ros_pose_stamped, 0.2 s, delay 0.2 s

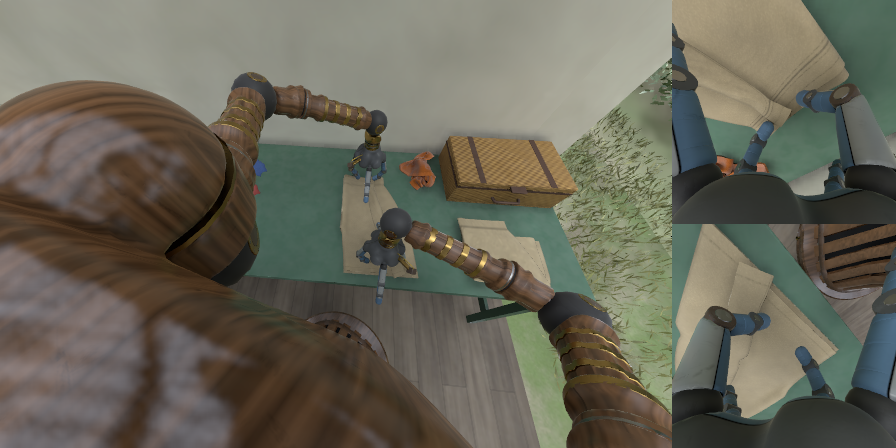R 417 94 851, 0 0 -100, -52 85 0, 60, tips 0 -40 179, 146 0 158, 0 40 179, -146 0 157. L 735 355 849, 0 0 -100, -53 85 0, 54, tips 0 37 179, 146 0 158, 0 -37 179, -144 0 160. Base. Head 37 60. Camera 91 41 1643, 39 30 -87, 60 -80 0
right_pose: {position: {x: 0.4166, y: 0.0941, z: 0.8511}, orientation: {x: 0.272, y: -0.962, z: -0.001, w: 0.000}}
right_gripper: {position: 0.0597}
right_thumb: {thumb_x: 0.0000, thumb_y: -0.0398, thumb_z: 0.1787}
right_index: {index_x: 0.1459, index_y: 0.0000, index_z: 0.1576}
right_middle: {middle_x: 0.0000, middle_y: 0.0395, middle_z: 0.1789}
right_ring: {ring_x: -0.1460, ring_y: 0.0000, ring_z: 0.1574}
left_pose: {position: {x: 0.7354, y: 0.3547, z: 0.8487}, orientation: {x: -0.273, y: 0.962, z: 0.001, w: 0.001}}
left_gripper: {position: 0.0540}
left_thumb: {thumb_x: 0.0000, thumb_y: 0.0369, thumb_z: 0.1788}
left_index: {index_x: 0.1458, index_y: -0.0001, index_z: 0.1578}
left_middle: {middle_x: 0.0003, middle_y: -0.0367, middle_z: 0.1788}
left_ring: {ring_x: -0.1437, ring_y: 0.0000, ring_z: 0.1597}
base: {forward: 0.0000, left: 0.0000, turn_left: 0.000}
head: {pan: 0.648, tilt: 1.049}

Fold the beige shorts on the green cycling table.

right_pose: {position: {x: 0.4159, y: 0.0960, z: 0.8515}, orientation: {x: 0.272, y: -0.962, z: -0.001, w: 0.000}}
right_gripper: {position: 0.0606}
right_thumb: {thumb_x: 0.0000, thumb_y: -0.0405, thumb_z: 0.1792}
right_index: {index_x: 0.1455, index_y: 0.0000, index_z: 0.1576}
right_middle: {middle_x: 0.0000, middle_y: 0.0393, middle_z: 0.1785}
right_ring: {ring_x: -0.1459, ring_y: 0.0000, ring_z: 0.1576}
left_pose: {position: {x: 0.7352, y: 0.3568, z: 0.8479}, orientation: {x: -0.274, y: 0.962, z: 0.000, w: 0.001}}
left_gripper: {position: 0.0541}
left_thumb: {thumb_x: 0.0000, thumb_y: 0.0377, thumb_z: 0.1789}
left_index: {index_x: 0.1468, index_y: -0.0001, index_z: 0.1571}
left_middle: {middle_x: 0.0002, middle_y: -0.0366, middle_z: 0.1788}
left_ring: {ring_x: -0.1465, ring_y: 0.0000, ring_z: 0.1570}
base: {forward: 0.0000, left: -0.0001, turn_left: 0.000}
